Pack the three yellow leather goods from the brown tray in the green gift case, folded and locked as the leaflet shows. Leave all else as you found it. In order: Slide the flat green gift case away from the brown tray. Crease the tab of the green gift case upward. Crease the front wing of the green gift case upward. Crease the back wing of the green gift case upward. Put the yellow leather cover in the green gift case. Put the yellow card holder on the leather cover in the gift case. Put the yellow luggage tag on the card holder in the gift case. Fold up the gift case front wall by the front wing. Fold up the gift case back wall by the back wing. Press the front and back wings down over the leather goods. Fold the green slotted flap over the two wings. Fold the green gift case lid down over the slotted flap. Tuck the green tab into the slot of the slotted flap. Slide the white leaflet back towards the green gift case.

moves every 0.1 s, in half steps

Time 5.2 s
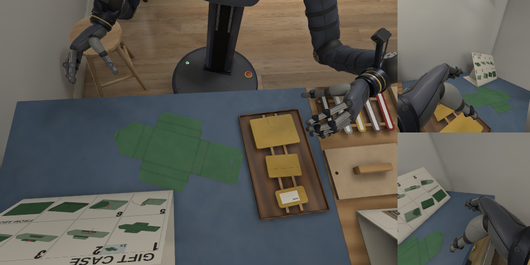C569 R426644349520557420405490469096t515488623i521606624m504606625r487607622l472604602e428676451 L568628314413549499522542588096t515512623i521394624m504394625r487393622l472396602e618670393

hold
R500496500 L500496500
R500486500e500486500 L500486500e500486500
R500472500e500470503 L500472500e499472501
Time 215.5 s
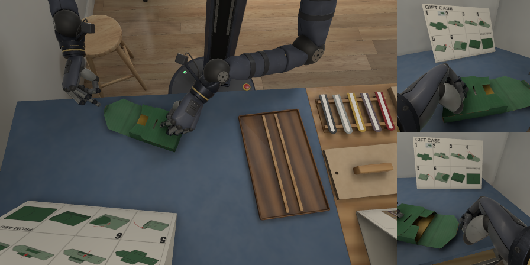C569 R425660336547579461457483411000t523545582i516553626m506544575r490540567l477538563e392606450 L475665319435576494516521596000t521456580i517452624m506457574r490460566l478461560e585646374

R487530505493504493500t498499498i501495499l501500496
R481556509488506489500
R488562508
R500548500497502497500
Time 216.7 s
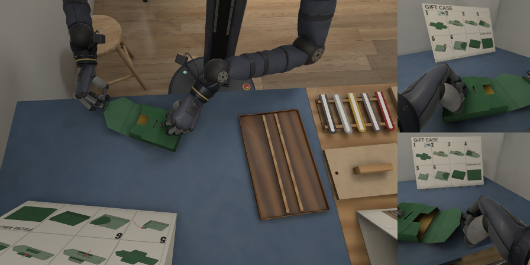C569 R430667334550574455453480414000t521544580i517548625m506544574r490540566l478538559e400619453 L475665319435576494516521596000t521456580i518453624m506457574r490460566l478461560e585646374

R536450487i500498500e500504492 Li499499500
R547450484i500499500e508514485
R556456481 Li499498500
R561464477i500499500
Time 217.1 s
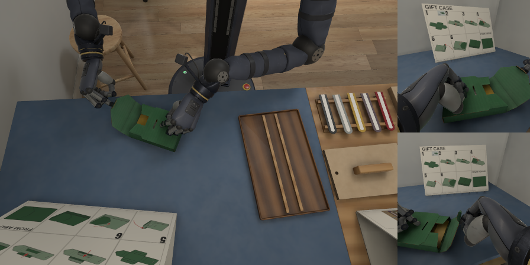C569 R440657331550574455453480414000t521544580i517547624m506544574r490540566l478538559e402621450 L475665319435576494516521596000t521456580i517453624m506457574r490460566l478461560e585646374

R565476476i499500500
R565488476i500501500
R560502479
R553514481
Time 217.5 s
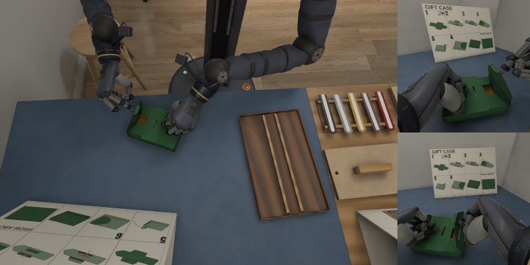C569 R454654326550574455453480414000t521544580i518546624m506544574r490540566l478538559e411632443 L475665319435576495516521596000t521456580i517453624m506457574r490460566l478461560e585646374

R540524485 Li499497500
R531530490i499503501
R517522494
Li499496501
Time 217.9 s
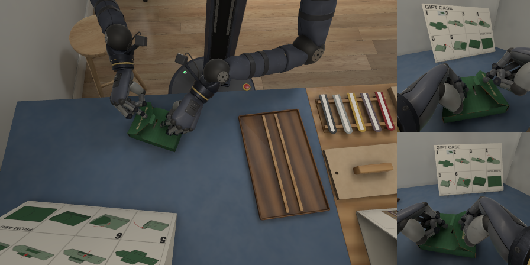C569 R461659323550574455453480414000t521544580i517547624m506544574r490540566l478538559e417638440 L475665319435576495516521596000t521456580i517453624m506457574r490460566l478461560e585646374

R500500500i499503501
Ri499503501 Li499495501
Ri499503501 Li499494501
R499502499
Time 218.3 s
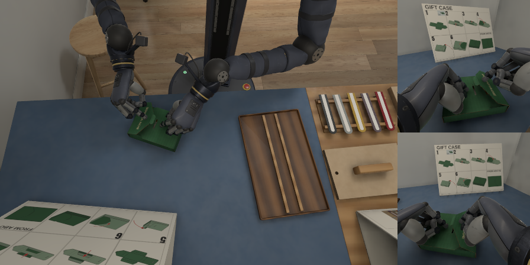C569 R462659324550574455453480414000t521544580i517550625m506544574r490540566l478538559e418638440 L475665319435576495517521596000t521456580i517452624m506457574r490460566l478461560e585646374

R500510497 Li498493501
R501518499 Li498493501
R500518500i500499500 Li498492501
R497516500
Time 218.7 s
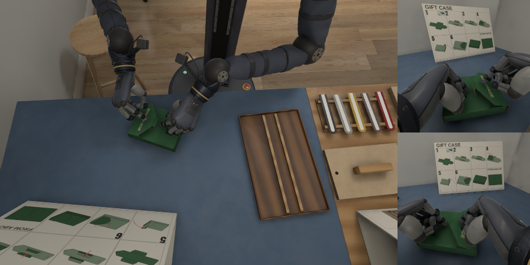C569 R462662324550574455453480414000t521544580i517550625m506544574r490540566l478538559e418638441 L475665319435576495517521596000t521456580i517452625m506457574r490460566l478461560e585646374

L501504499i498492502
R499504499i500499500 L499502499i498491502
Ri500499500 L496502499i498491502
L492502500
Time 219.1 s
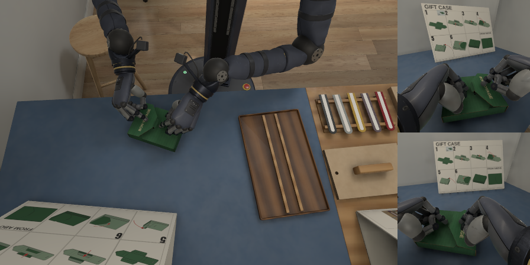C569 R461662323550574455453480414000t521544580i517548625m506544574r490540566l478538559e419638441 L475665319435576495517521596000t521456580i517449626m506457574r490460566l478461560e585646374

Ri500499500 L490502502
L492502503
hold
L497502500i499496500
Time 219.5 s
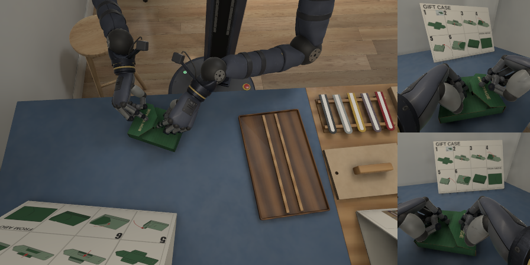C569 R461662323550574455453480414000t521544580i517547624m506544574r490540566l478538559e419638441 L473665320435576495517521596000t521456580i516447626m506457574r490460566l478461560e583647375

Li499497500
hold
Li499498500
L497502503
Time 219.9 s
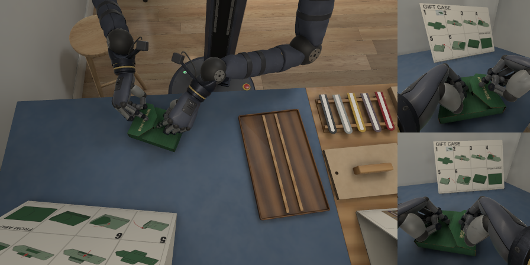C569 R461662323550574455453480414000t521544580i517547624m506544574r490540566l478538559e419638441 L473665319435576495516521596000t521456580i516448626m506457574r490460566l478461560e583647374

Ri499502501 L493502505i499498500
L492502506i499499500
L493502505
L497502503
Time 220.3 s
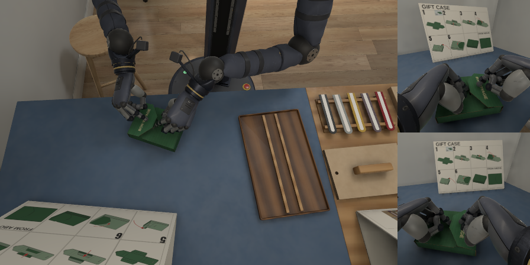C569 R461662323550574455453480414000t521544580i517548624m506544574r490540566l478538559e419638441 L472665320435576495516521596000t521456580i517449625m506457574r490460566l478461560e582647375

Ri499500500 L499502501i499498500
Ri500499500
Ri499500500
Ri500501500
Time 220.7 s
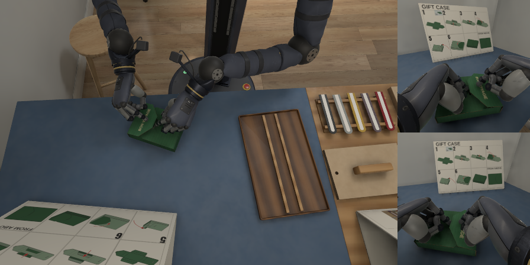C569 R461662323550574455453480414000t521544580i517548624m506544574r490540566l478538559e419638441 L472665320435576495516521596000t521456580i517449625m506457574r490460566l478461560e582647375

R500502500 Li499498500
R500504500
hold
R500504500i499503501
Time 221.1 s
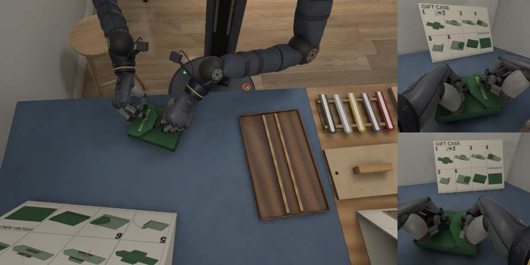C569 R461663323550574455453480414000t521544580i518546624m506544574r490540566l478538559e419638441 L472665320435576495517521596000t521456580i517450625m506457574r490460566l478461560e582647375

R500504500e496498499
R500504500e496498499
Ri499503501e499500499
hold
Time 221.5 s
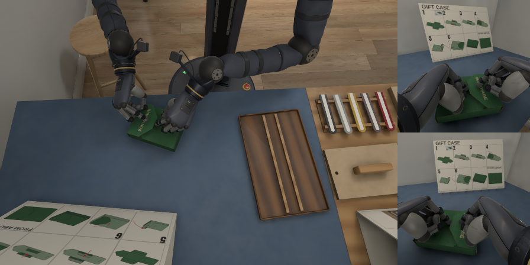C569 R461663323550574455453480414000t521544580i517548625m506544574r490540566l478538559e418638441 L472665320435576495517521596000t521456580i517450625m506457574r490460566l478461560e582647375

hold
hold
hold
hold
hold
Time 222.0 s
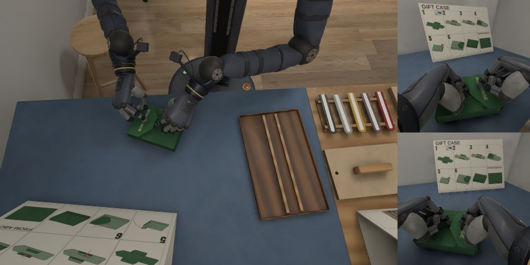C569 R461663323550574455453480414000t521544580i517549625m506544574r490540566l478538559e418638441 L472665320435576495517521596000t521456580i517450625m506457574r490460566l478461560e582647375

R500502500i499500500
Ri500499500
R501504499 L503502500
R503504500
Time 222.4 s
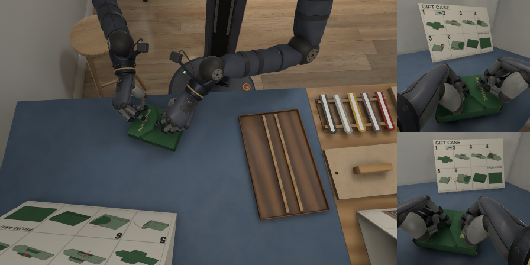C569 R461664323550574455453480414000t521544580i517549625m506544574r490540566l478538559e418638441 L472665320435576495517521596000t521456580i517450625m506457574r490460566l478461560e582647375

R503504500
L504502498
R503504500i500499500
Ri500498499 L504502498
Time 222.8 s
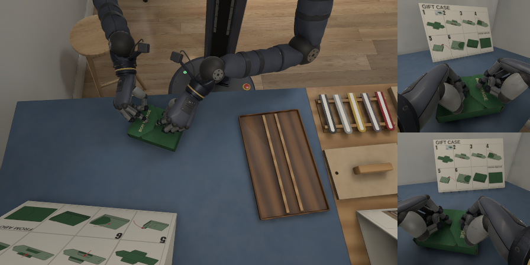C569 R462664323550574455453480414000t521544580i517549625m506544574r490540566l478538559e419639441 L472665320435576495517521596000t521456580i517451625m506457574r490460566l478461560e582647375

R501502499
hold
Li499496501
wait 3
R500500500i499502501
hold
hold
R503502500i499503501 L503502497
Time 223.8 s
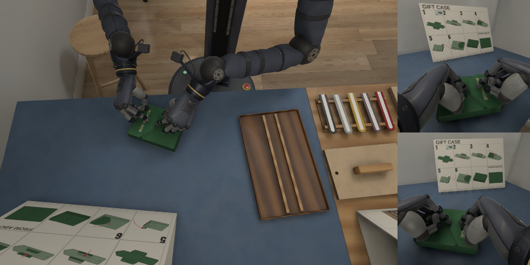C569 R462665323550574455453480414000t521544580i517546624m506544574r490540566l478538559e419639441 L472665320435576495517521596000t521456580i517450625m506457574r490460566l478461560e583647375

L506502497
R504504498 L506502497
R503506497i500503501 L506502497
hold
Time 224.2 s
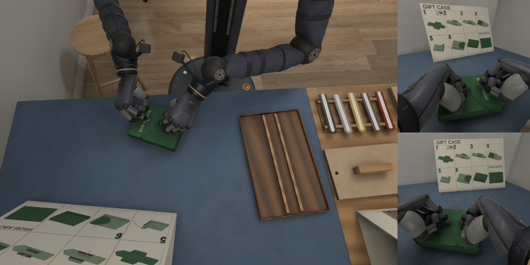C569 R462665323550574455453480414000t521544580i517547624m506544574r490540566l478538559e420639441 L473665320435576495517521596000t521456580i517450625m506457574r490460566l478461560e583647375

hold
Ri499503501
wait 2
R500500500 L507486495
R497494500 L514472494e518490481
R494482500 L532462491499504501500i500499500e538482473
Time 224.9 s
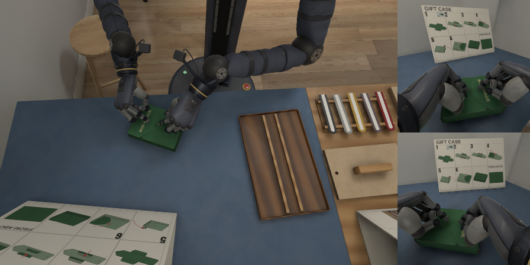C569 R462664323551574455453480414000t521544580i517550625m506544574r490540566l478538559e419639441 L475662320435576495517520597000t521456580i517450625m506457574r490460566l478461560e585646373

R490468505i500499500 L552460493497510500500i500501500
R480462516497502503500i500498499 L571464494496512499500i500501500
R466462528496504504500 L580468495493514499500
R458464537496504504500 L583470495493516499500i500501500
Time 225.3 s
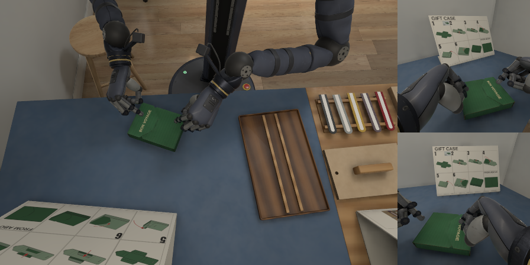C569 R457657327548574453452478415000t521544580i517548624m506544574r490540566l478538559e415635444 L489654318435576498525524594000t521456580i517452625m506457574r490460566l478461560e602639369

R455466540496504504500i500499500 L582470493494516500500
R455466543496504504500i500498500 L582470493494516500500
R458468540496504504500i500499500e472458548 L578474495496514499500e587422488
R474480525i500501500e481472529 L548484498
